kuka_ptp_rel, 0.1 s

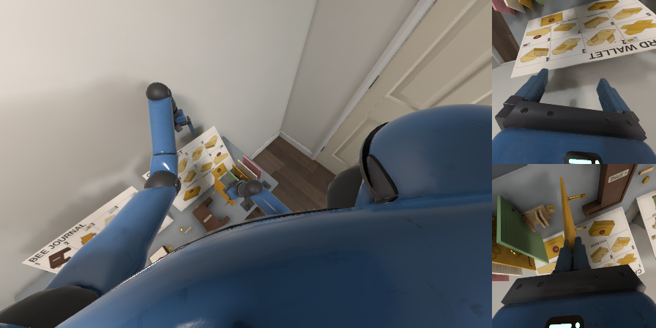R joints -23 -22 112 17 -55 -1, 376 -32 144, 43 44 -79, -39 88 28, 7. L joints -14 43 71 0 -114 14, 643 81 337, 0 0 -100, 0 100 0, 94. Torso joints 845. Base. Camera 90 -23 951, 43 -17 -89, -37 -93 0

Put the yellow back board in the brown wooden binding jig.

R: PTP_REL {A1 1.73, A2 0.24, A3 -2.84, A4 8.48, A5 0.46, A6 -3.69}
R: GRIP(0.4)
L: PTP_REL {A1 0.00, A2 0.02, A3 -0.05, A4 0.00, A5 0.02, A6 0.00}
